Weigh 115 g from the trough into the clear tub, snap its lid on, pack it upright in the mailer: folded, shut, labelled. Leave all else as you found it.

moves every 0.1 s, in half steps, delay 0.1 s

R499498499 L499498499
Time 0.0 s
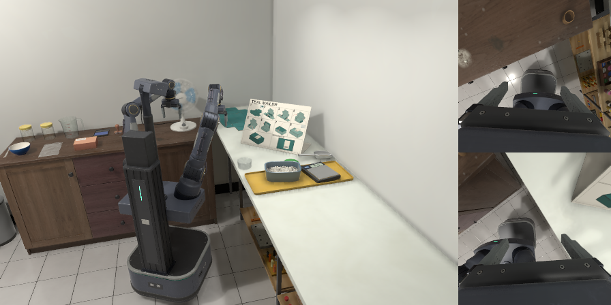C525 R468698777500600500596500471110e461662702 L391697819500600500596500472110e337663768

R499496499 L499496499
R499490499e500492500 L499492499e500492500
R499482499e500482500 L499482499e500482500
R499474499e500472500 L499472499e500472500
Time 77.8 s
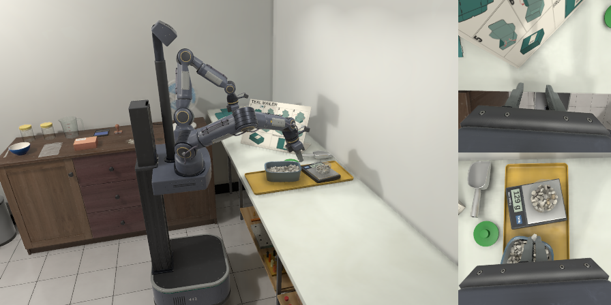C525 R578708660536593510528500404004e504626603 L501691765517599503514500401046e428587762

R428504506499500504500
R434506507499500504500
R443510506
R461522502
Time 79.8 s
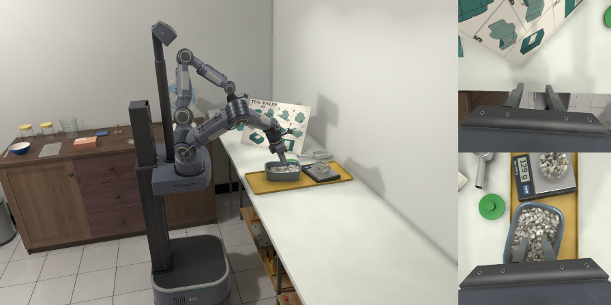C525 R559710662533594510528500404026e498618601 L501691765517598503514500401046e428587762

R578494491503500494540e528538502
R591494489501500494540e533546507
R596496490501500492540e536548513
R592498491503500492531e536548519
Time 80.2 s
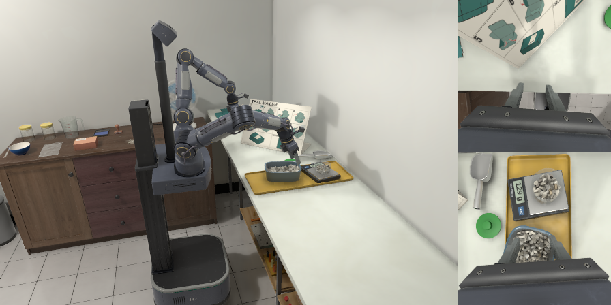C525 R576708660536593511528500404066e504625602 L501691765517598503514500401046e428587762

R586498490501500492500e531546521
R584498490501500494500
R576496493501500494500
R547498497
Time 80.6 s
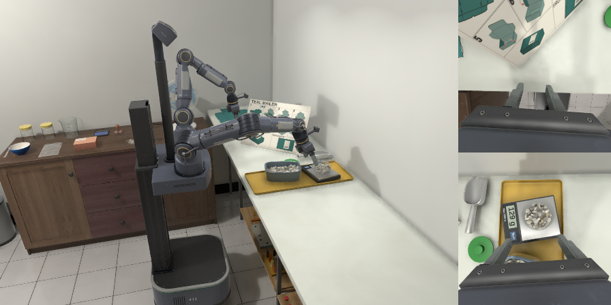C525 R596708658540591512529500404097e511635606 L501691765517598503514500401046e428587762

R516496498
R498496498500500498500
hold
R502502500501500496500
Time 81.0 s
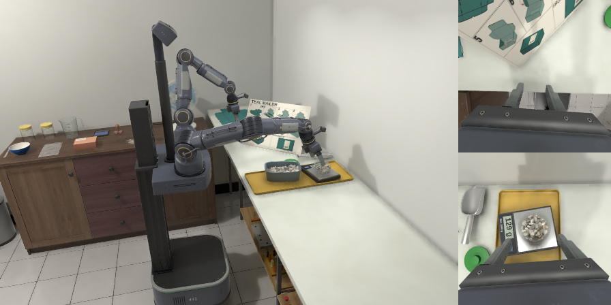C525 R602708658541590512529500404097e513638609 L501691765517598503514500401046e428587762

R518522505504500486500
R533542507507500479500
R539550508507500479500
R537546507504500484497
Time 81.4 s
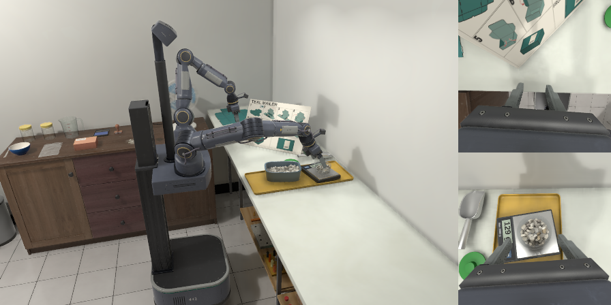C525 R604711658547587514529500404097e514641608 L501691765517598503514500401046e428587762

R531540509
R525534508
R514520504500500498496
hold
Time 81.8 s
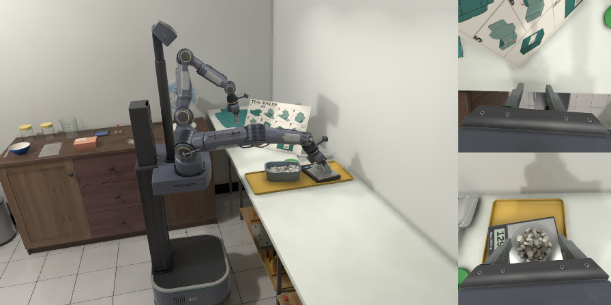C525 R613722660554582516529500404095e517649612 L501691765517598503514500401046e428587762

R498498500500500500497
hold
R498498500500500500497
hold
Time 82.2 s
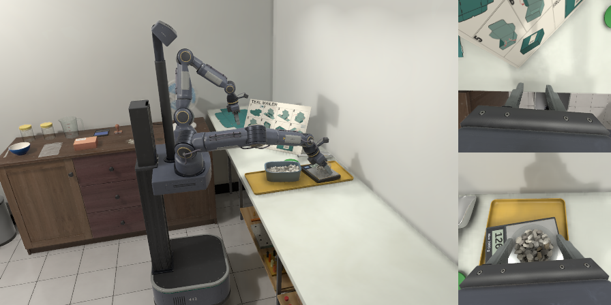C525 R614723660554582516529500404090e517650613 L501691765517598503514500401046e428587762

R498498500500500498497
hold
R498498500500500500497
hold
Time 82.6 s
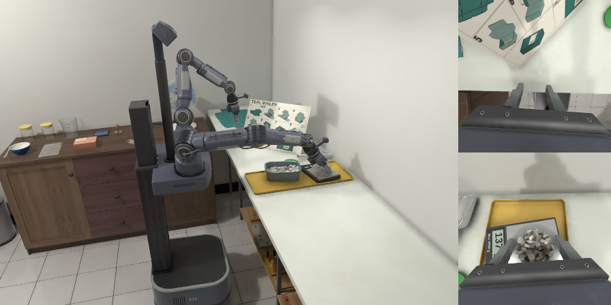C525 R614723660555582517529500404084e517650612 L501691765517598503514500401046e428587762

hold
R496498499500500500497
hold
hold
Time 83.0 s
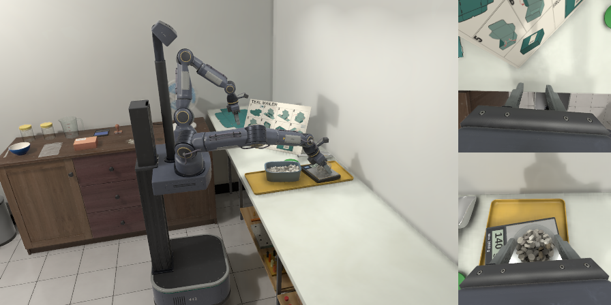C525 R614723660555582516529500404082e517650612 L501691765517598503514500401046e428587762

R498468500e497492495 L498500500500500500490
R494438497500502500500e492478489 L498502500
R483426489500504500500e483458481
R469436477500504500500e477446474 L498500500
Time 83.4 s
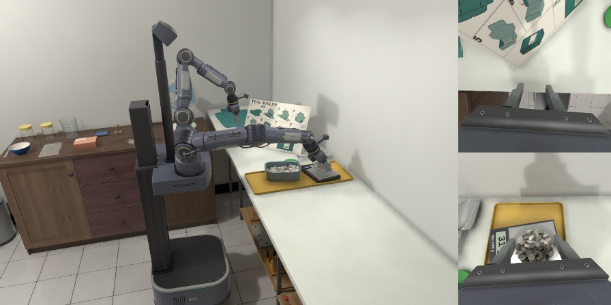C525 R613717660555582516528500404081e516647611 L502691765517599503514500401045e428587762

R455450465500506500500e469440465
R444464457500510500500e462442458
R427478449500512500500
R416486437500514500500
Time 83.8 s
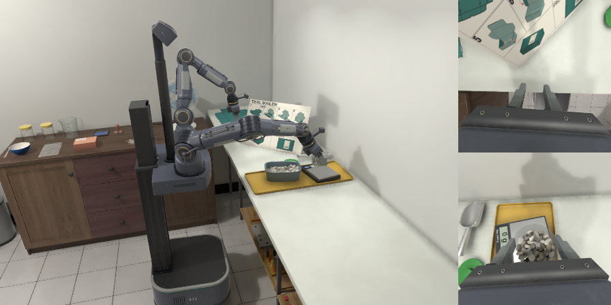C525 R605707654556582513524500403081e510635604 L502692765517599503514500401036e428587762

R411492434500516500500
R412498437500516500500
R418500441502514500500e444452470
R418500439502514500500e442456471
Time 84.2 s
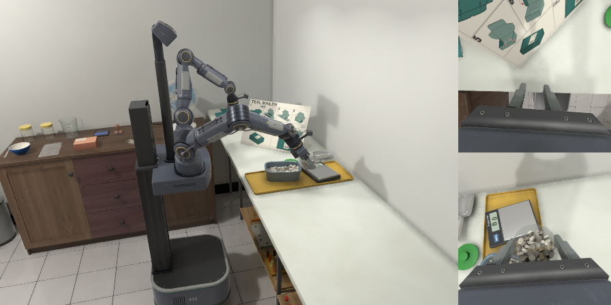C525 R589705642557582508514500401081e497620596 L501691765517599503514500401036e428587762

R418498439500512502500e440456479
R418498441498512502500e442456485
R416500439500514500500
R414502437500516500500
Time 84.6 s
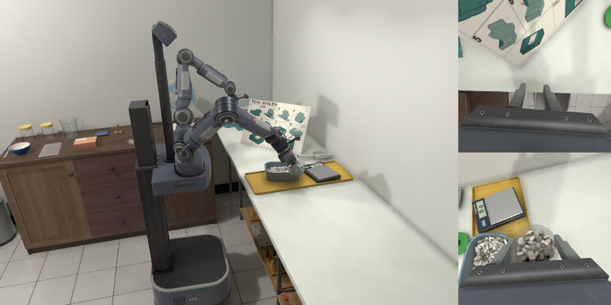C525 R570705628557582502503500400081e484611591 L502691765517599503514500401036e428587762

R418510441500514500500
R421520444500512500500
R430532451500512500500
R442542457500510502500
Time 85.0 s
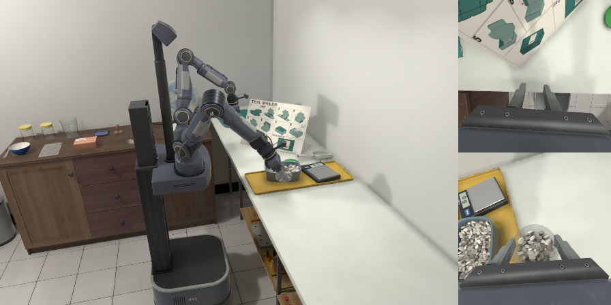C525 R555707616558582497494500400081e472603589 L501692765517599503514500401036e429587762

R449558462500508502500
R456566469500508500500
R471566480
R487560492
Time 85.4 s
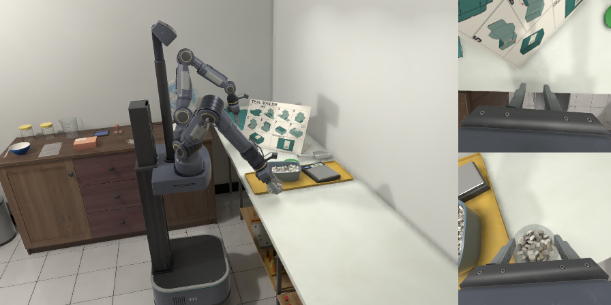C525 R542719607556582492486500401081e471609582 L502692765517599503514500401036e429587762

R496552497
R498538500500500500524
R498518500
hold
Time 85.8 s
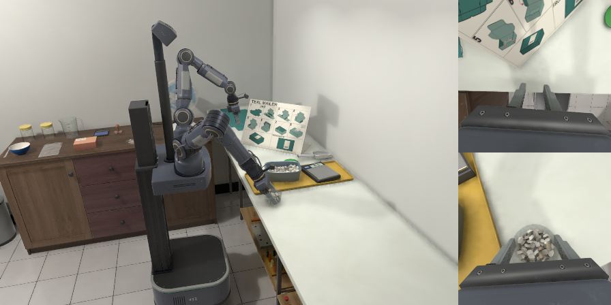C525 R540731606557582492486500401081e476621574 L502692765517599503514500401036e429587762

hold
hold
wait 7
L496498501
hold
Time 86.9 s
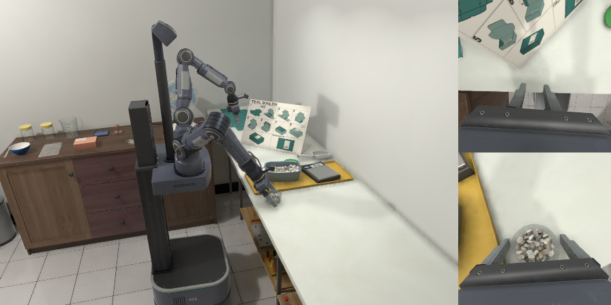C525 R540731606557582492486500401105e476621573 L502692765517599503514500401036e429587762

hold
hold
hold
R496494501
R483472504
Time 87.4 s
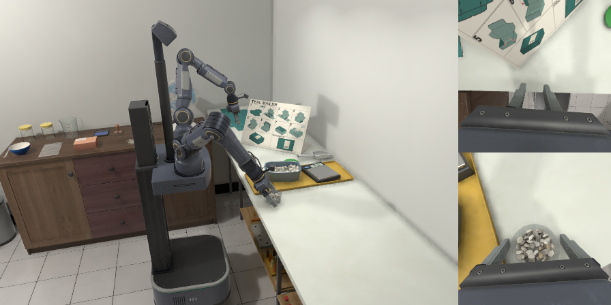C525 R540731606556582492486500401105e476621573 L501691765517599503514500401036e428587762

R469446506
R461434504501500508500
R461436504502500516500
R469446506501500518500
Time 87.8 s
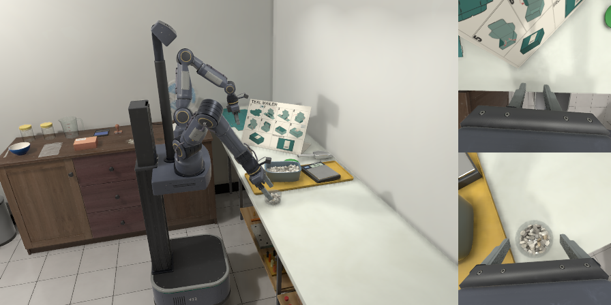C525 R535722606555583492486500401105e469610579 L501691765517599503514500401036e428587762

R475454504501500518500
R479460503504500517500 L498498500
R489464519504498515497
R511472550502494512500
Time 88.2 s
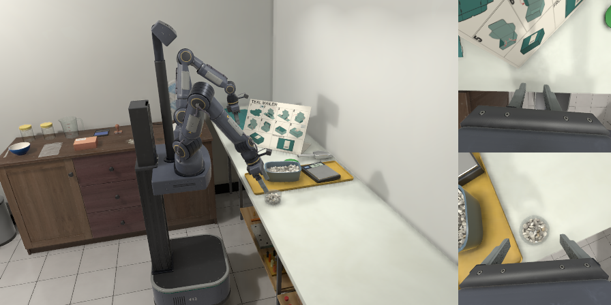C525 R529711607543590494486500401105e461596593 L501691765517599503514500401036e428587762

R531480577500488512500
R540486587499486510497
R540488587499486508500e557526498
R540490589499486508497
